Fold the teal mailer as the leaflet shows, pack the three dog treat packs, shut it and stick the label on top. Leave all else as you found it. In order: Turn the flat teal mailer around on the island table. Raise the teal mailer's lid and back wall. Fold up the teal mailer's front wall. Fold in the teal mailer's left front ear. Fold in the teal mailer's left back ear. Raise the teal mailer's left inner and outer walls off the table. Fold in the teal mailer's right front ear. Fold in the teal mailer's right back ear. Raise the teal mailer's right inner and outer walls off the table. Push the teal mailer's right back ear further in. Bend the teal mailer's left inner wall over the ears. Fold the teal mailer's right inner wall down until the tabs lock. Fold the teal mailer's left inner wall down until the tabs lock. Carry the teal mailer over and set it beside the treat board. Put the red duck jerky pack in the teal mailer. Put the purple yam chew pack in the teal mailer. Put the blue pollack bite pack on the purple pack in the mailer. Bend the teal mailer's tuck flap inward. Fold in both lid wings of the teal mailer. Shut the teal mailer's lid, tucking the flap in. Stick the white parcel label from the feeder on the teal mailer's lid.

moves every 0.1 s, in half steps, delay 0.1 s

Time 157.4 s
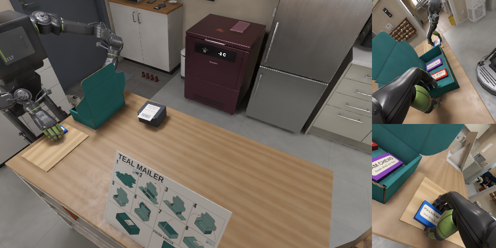C546 R341707432501600500584500445052t515513625i521580626m504580625r487579622l472590609e263647393 L395682514500600500530500595030t515476625i521431626m504431625r487430622l472428609e366645598

Rm500495499
Rt500514498i500491499m500494499r500497499
hold
hold
Rt500514498
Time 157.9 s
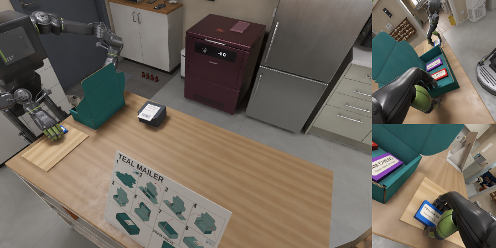C546 R341707432501600500584500445050t516515624i521580625m504579625r487578621l472590609e263647393 L395682514500600500530500595030t515476625i521431626m504431625r487430622l472428609e366645598

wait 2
R498498501
R498486501
R498466500e509480498
R498432500e508464492
R498414500
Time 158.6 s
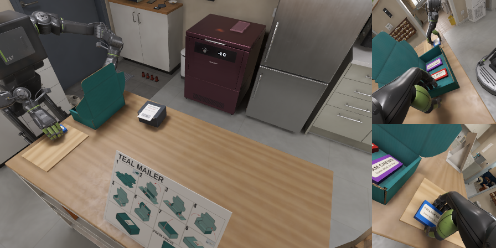C546 R341704432500600500584500445049t516514624i521579625m504579625r487578621l472590609e263645393 L395682514500600500530500595030t515476625i521431626m504431625r487430622l472428609e366645598

R498440501
R498476500
R500496500
hold
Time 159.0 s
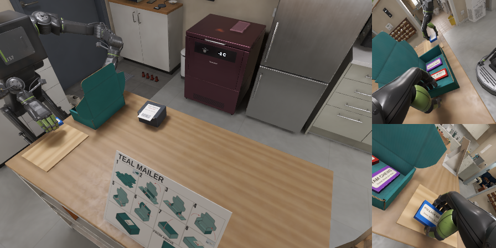C546 R341692432500600500584500445049t516514624i521579625m504579625r487578621l472590609e263640391 L395682514500600500530500595030t515476625i521431626m504431625r487430622l472428609e366645598

R501496502500496500500
R515474516500480500500
R528452529500460500500
R530450532500452500500
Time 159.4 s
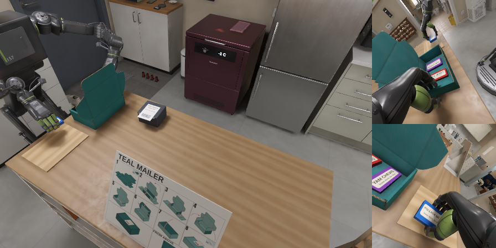C546 R342690433500600500587500451049t516514624i521579625m504579625r487578621l472590609e264639391 L395682514500600500530500595030t515476625i521431626m504431625r487430622l472428609e366646598

R525458526500450500500
R515472516500450498500e491474494
R505484505500450498500
R496492501500450498500
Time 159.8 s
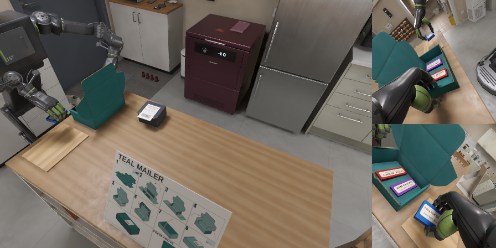C546 R348682439500600500599500486049t516514624i521579625m504579625r487578621l472590609e265633391 L395682514500600500530500595030t515476625i521431626m504431625r487430622l472428609e366645598

R494496499500450498500t499515498m501495499r501498500
R496498499500450500500
R498500501500450500500
R503500507500448500500
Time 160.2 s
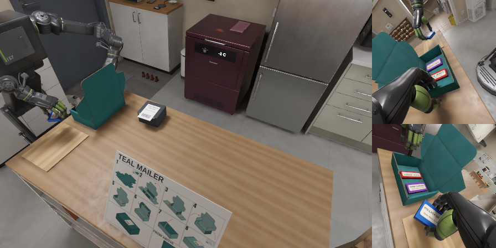C546 R348681439500600500597500524049t515514624i521579625m504579625r488578621l472590609e261631389 L395682514500600500530500595030t515476625i521431626m504431625r487430622l472428609e366645598

R511500515500450500500
R531502536500452498500
R549502554500454498500
R559504565500458500500e595508534
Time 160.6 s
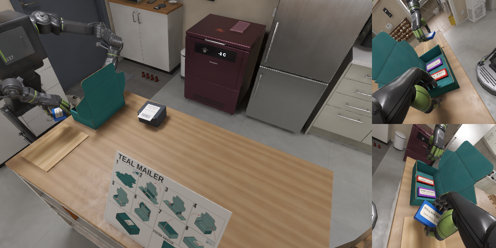C546 R351682443500600500582500558049t515514624i521579625m505579625r488578621l472590609e266631391 L395682514500600500530500595030t515476625i521431626m504431625r487430622l472428609e366645598

R566502569500462500500e599506543
R568502569500466498500
R564506570500468498500
R558524561500472500500
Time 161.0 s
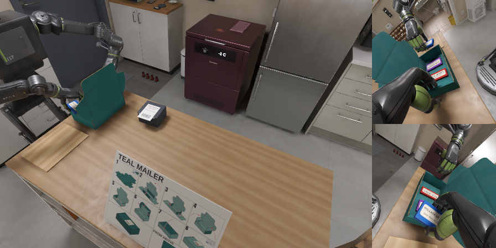C546 R364682455500600500563500577049t515514624i521579625m505579625r488578621l472590609e287633400 L395683514500600500530500595030t515476625i521431626m504431625r487430622l472428609e366645598

R551542545500476498500
R534566522500486498500
R516578502
R503562495e505528515
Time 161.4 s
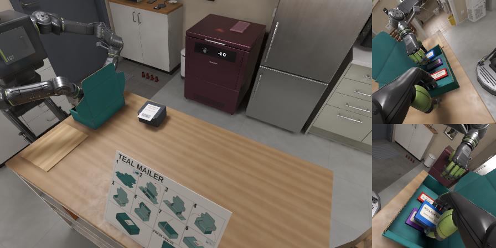C546 R378692467500600500546500589049t515514624i521579625m505579625r488578621l472590609e301640412 L395683514500600500530500595030t515476625i521431626m504431625r487430622l472428609e366645599

R499534496
R498522500
R498522500
R496512499t501515498r500498500
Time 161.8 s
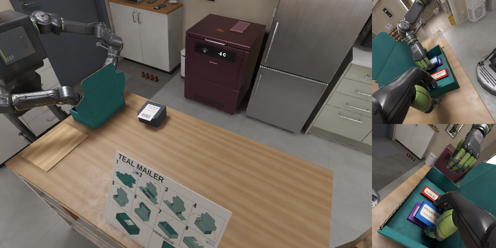C546 R379702467500600500546500589049t515514624i521579625m505579625r488578621l472590609e301645414 L395682514500600500530500595030t515476625i521431626m504431625r487430622l472428609e366645599

hold
hold
hold
hold
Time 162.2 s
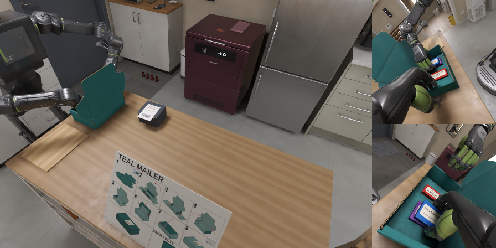C546 R379704467500600500546500589049t516514624i521579625m505579625r488578622l472590609e301646414 L395683514500600500530500595030t515476625i521431626m504431625r487430622l472428609e366645599

hold
R498496500
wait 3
Rt500507500i500496500m500498500r500499500 L481500485512516494500t500511500i500488500m500489501r500489500l500489500
R496496499t500501500i500499500m500499500r500499500 L467508474523532489500t500518500i500481500m500482501r500483500l500483500
Rt500498500i500502500m500502500r500502500l500502499 L472532477519526490500m500484500r500484500
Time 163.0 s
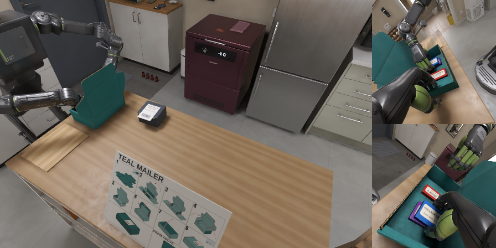C546 R379704467500600500546500589050t516514624i521579625m505579625r488578622l472590609e301646414 L395683514500600501531499595030t515476625i521431626m504430625r487430622l472428609e367645597

R497494497t500496500i500504500m500504500r500505500l500504498 L486558489509512496500
R498478500t500494500i500507500m500507500r500509500l500505498 L496574499504504499500l500498500
R498460501r500507500l500503499 L501576504
R490444500t499497500i500503500l499500500 L500560502
